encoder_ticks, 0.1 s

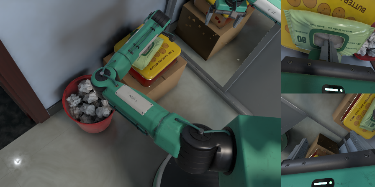R joints 92 0 -75 66 -94 104 -114, 637 93 701, 0 0 -100, 0 100 0, 110. L joints 61 48 -65 86 59 -92 95, 665 384 466, 10 18 -98, -88 47 -1, 2. Torso joints 241. Camera -115 460 1518, 43 -5 -90, 5 -99 9
3099,2044,1190,2797,979,3233,751,110,2743,2590,1309,3021,2715,1004,3131,2,241

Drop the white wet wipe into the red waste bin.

3099,2044,1190,2797,979,3233,751,110,2745,2590,1310,3021,2716,1001,3129,0,241
